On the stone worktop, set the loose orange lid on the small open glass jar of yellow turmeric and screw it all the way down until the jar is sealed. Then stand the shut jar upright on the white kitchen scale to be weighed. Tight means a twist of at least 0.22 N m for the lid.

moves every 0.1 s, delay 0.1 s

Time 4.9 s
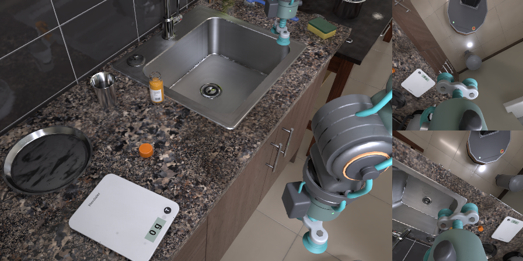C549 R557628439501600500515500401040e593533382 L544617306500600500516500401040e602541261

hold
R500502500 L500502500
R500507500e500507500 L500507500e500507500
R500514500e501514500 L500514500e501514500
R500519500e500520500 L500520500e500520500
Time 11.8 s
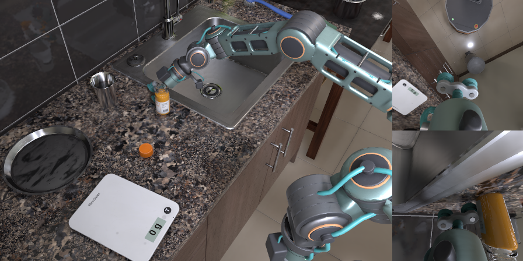C549 R472693457426566483536516408040e567622430 L544651306500600500516500401040e602575261

hold
hold
R501499497500499500500
R503499493500498500500
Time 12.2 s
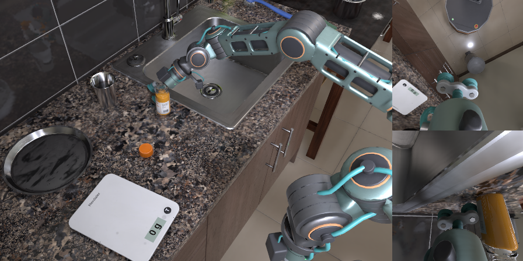C549 R472693456427566482536516408040e567622430 L544651307500600500516500401040e602575261

R505500488500497500500
R506500485500496500500
R508500483500495500500
R509500482500494500500
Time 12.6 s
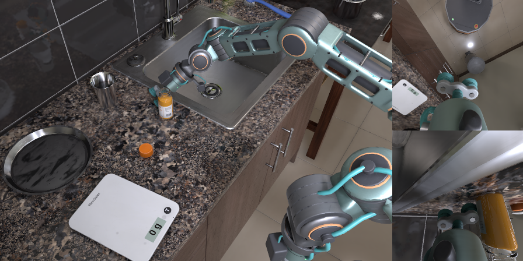C549 R474693451428566478541516410040e567620428 L544651307500600500516500401040e602575261

R510500480500493500500
R510500480500492499500
R510500480500492499500
R511500480500492500500
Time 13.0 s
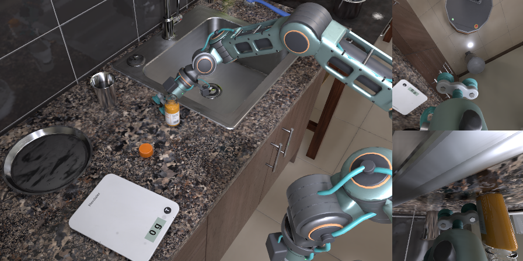C549 R478693442431566471550515415040e567615426 L544651307500600500516500401040e602575261

R511499481500491500500
R511499484500492500500
R509500487500494500500
R506500490500495500500
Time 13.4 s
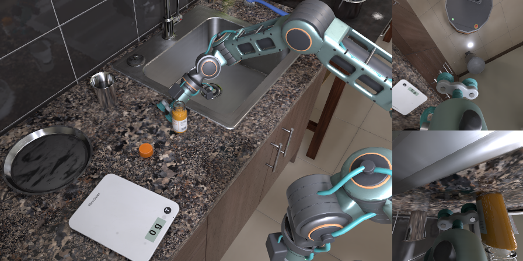C549 R483693435434566463560516421040e567612424 L544651307500600500516500401040e602575261

R501499497
R497498502
R497499503
hold
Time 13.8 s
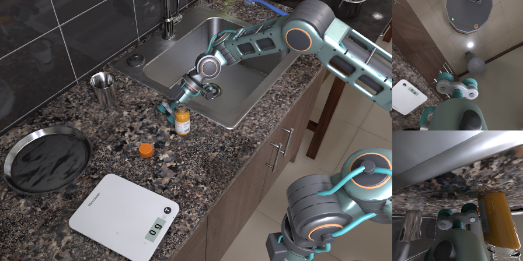C549 R483693434435566461562516424040e567612424 L544651307500600500516500401040e602575261

R500500500
hold
R499498500500500499500
R496493500502501495500
